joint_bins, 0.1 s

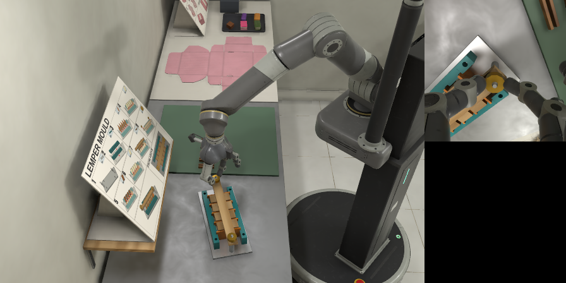R joints -82 40 -22 96 4 56 117, 298 529 97, -1 0 -100, 16 -99 0, 23, tips 0 -25 175, 30 94 176, 0 21 177, -30 95 176. Torso joints 710. Base. Camera -472 1307 1269, 52 -52 -68, -72 -70 -2

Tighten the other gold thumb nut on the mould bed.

120 130 117 128 137 131 165 14 128 128 128 128 128 128 128 128 128 128 128 128 128 128 128 128
